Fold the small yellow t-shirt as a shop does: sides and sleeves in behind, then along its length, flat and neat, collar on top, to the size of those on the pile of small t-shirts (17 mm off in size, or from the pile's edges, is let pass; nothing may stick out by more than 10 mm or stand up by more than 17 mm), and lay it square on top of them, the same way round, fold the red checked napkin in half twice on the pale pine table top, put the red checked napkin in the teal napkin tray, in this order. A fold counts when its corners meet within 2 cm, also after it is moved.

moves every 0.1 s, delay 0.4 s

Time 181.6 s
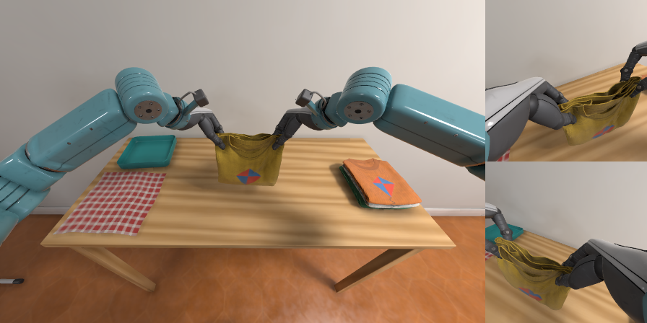C543 R523569348450587496501505600002t515537626i521553626m506554627e608545288 L486569348550586495499495400002t515463625i521447626m506446626e402555294 E500543

hold
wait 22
B499496500
B498488500
B496479500
B494470500
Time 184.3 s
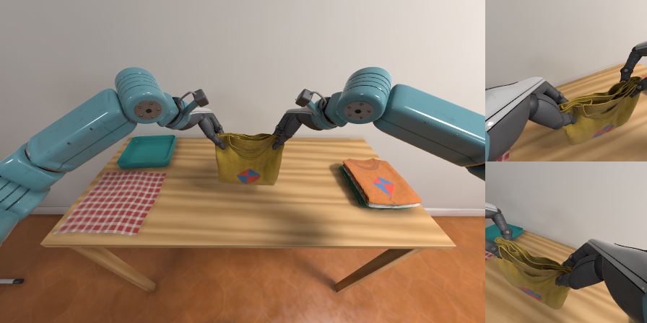C543 R523569348450587496501505600002t515537626i521553626m506554627e608545288 L486569348550586495499495400002t515463625i521447626m506446626e402555294 E500543

B493463500
B491456500
B490450500
B489445500
B489440500
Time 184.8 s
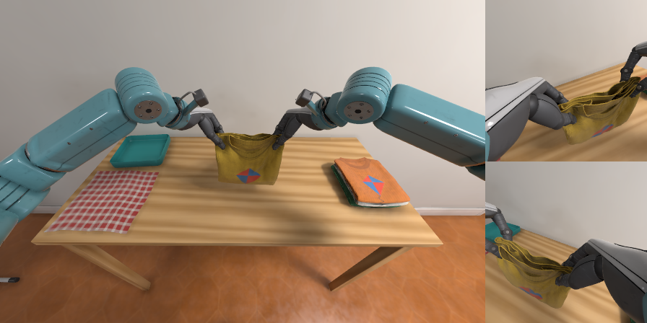C543 R523569348450587496501505600002t515537626i521553626m506554627e606545289 L486569348550586495499495400002t515463625i521447626m506446626e400555294 E500543

B488436500
B487434500
B486433500
B487433500
B487433500
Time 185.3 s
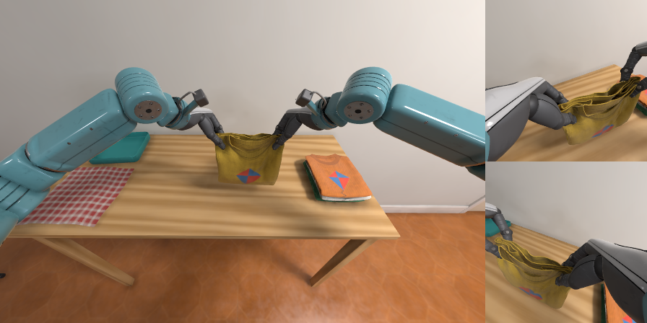C543 R523569348450587496501505600002t515537626i521553626m506554627e608545288 L486569348550586495499495400002t515463625i521447626m506446626e402555294 E500543

B487435500
B488438500
B489442500
B490447500
B491453500
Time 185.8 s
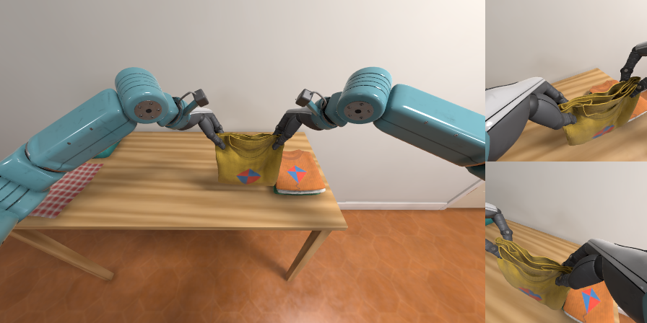C543 R523569348450587496501505600002t515537626i521553626m506554627e608545288 L486569348550587495499495400002t515463625i521447626m506446626e402555294 E500543

B492460500
B493467500
B495475500
B497483500
B498492500
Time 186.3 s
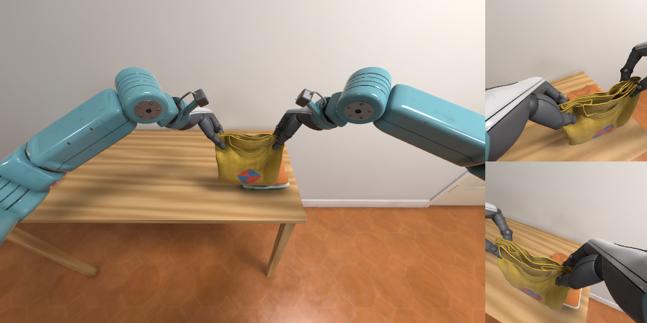C543 R523569348450587496501505600002t515537626i521553626m506554627e608545288 L486569348550587495499495400002t515463625i521447626m506446626e401555294 E500543

hold
hold
hold
hold
hold
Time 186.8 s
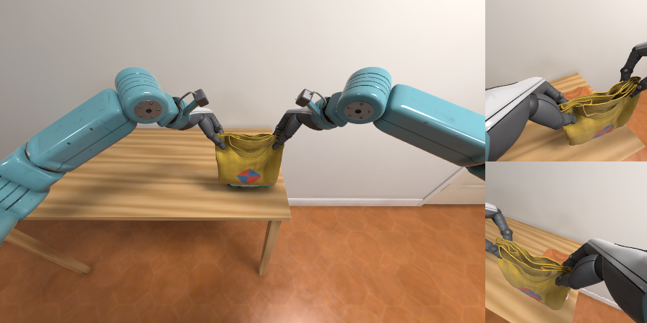C543 R523569348450587496501505600002t515537626i521553626m506554627e608545288 L486569348550586495499495400002t515463625i521447626m506446626e402555294 E500543

hold
hold
R502504503499499500500 L501504501499499500500
R503508506498497500500 L503508502498497500500
R504510508497497500500 L504510503498497500500
R504510508497497501500 L503509503498497500500
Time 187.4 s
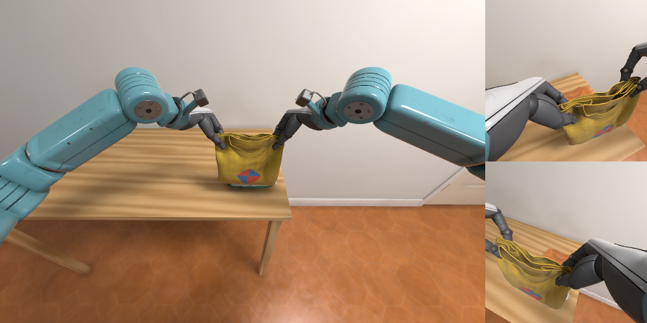C543 R523569348450587496501505600002t515537626i521553626m506554627e608545288 L486569348550586495499495400002t515463625i521447626m506446626e402555294 E500543

R502508507498498500500 L501509504497498500500
R501507506498499500500 L500508505497499500500
R500507506498500500500 L500507506498500500500
R500507506497500500500 L500507507498500500500
R500506508497500500500 L501505508497500500500
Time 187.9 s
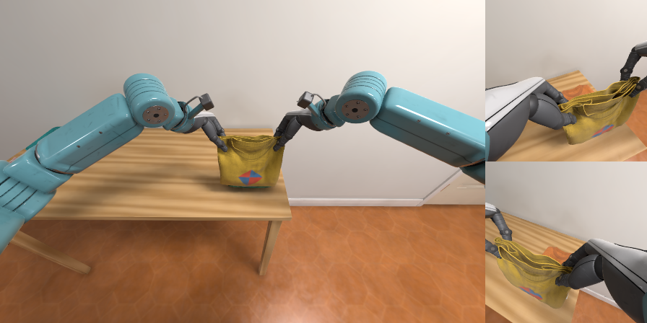C543 R525573351450586490496509600002t515537626i521553626m506554627e608547289 L487573349550586495504492400002t515463625i521447626m506446626e404557295 E500543

R500504510496500500500 L500503510495500500500
R500502511495500499500 L500502511495500500500
R500501511495500499500 L500502511495500499500
R500502511495501500500 L500502511496500499500
R500503511496501500500 L500502511496500500500
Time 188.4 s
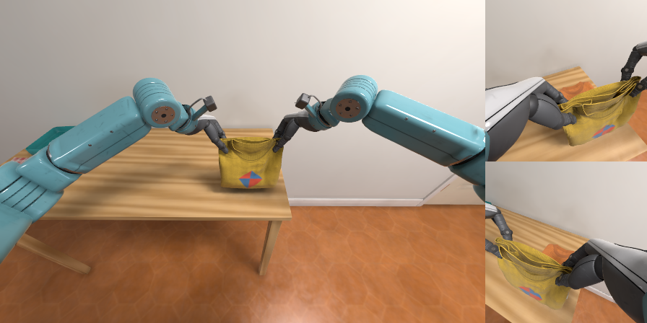C543 R525577354450586486496514599002t515537626i521553626m506554627e605548291 L488577353550586490504486401002t515463625i521447626m506446626e406557296 E500543

R500503511496500500500 L500503511495500500500
R500504511495500500500 L500504511495500500500
R500504511495500500500 L500505511495500500500
R500504511496500499500 L500505511496500500500
R500504511496500499500 L500505511496500500500
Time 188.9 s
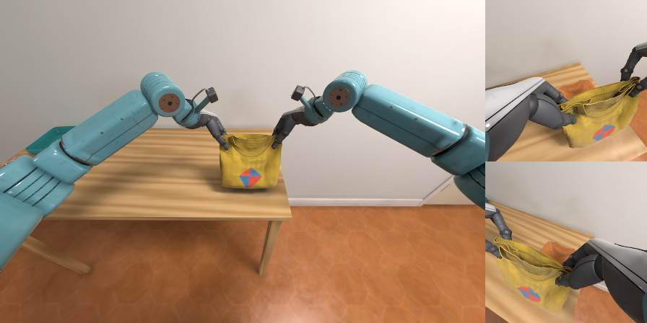C543 R525578360451584479496522597002t515537626i521553626m506554627e599547295 L488578358551584482504478403002t515463625i521447626m506446626e411556298 E500543

R500505511495500500500 L500504511496499500500
R500506511495500500500 L500505511495499500500
R500507511496500500500 L500506511495500500500
R500507511496500499500 L500507511496500500500
R500507510496500499500 L500507510496500500500
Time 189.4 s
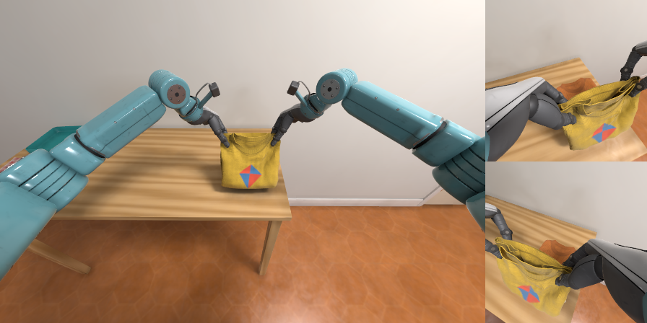C543 R525580365451582471496531595002t515536626i521553626m506554627e592547298 L488580364551583475504469405002t515463625i521447626m506446626e417555301 E500543

R500507510496500500500 L500507510496500500500
R500507511496500500500 L500507511496500500500
R500507511496500500500 L500507511496500500500
R500507511496500499500 L500507510496500500500
R500507511496501499500 L500507510496500500500
